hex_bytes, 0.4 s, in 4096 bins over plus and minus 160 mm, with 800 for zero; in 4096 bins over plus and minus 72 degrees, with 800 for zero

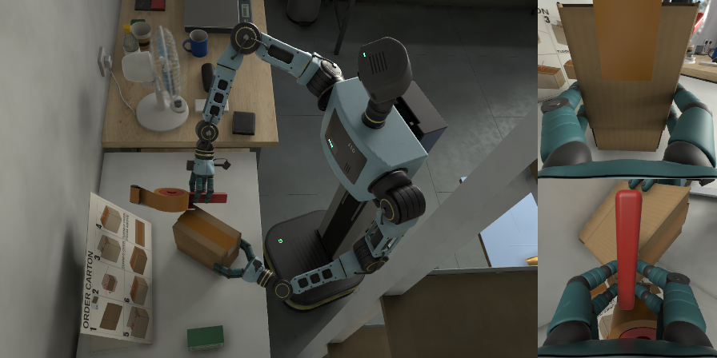R -93 1278 686, -6 71 -71, 34 -65 -68, 15, tips 18 -15 131, 19 15 131, -19 14 130, -19 -17 131. L 7 1401 543, -85 0 53, 53 1 85, 105, tips 19 60 131, 19 -61 131, -19 -61 131, -19 61 131. Base. Camera 1489, 9 85 51, 99 -10 0

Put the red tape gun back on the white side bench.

8B543576D97A877817FFF80080080080D7FF800800800800800800800844805802800800800316800800800800811805800800800800812803800800800
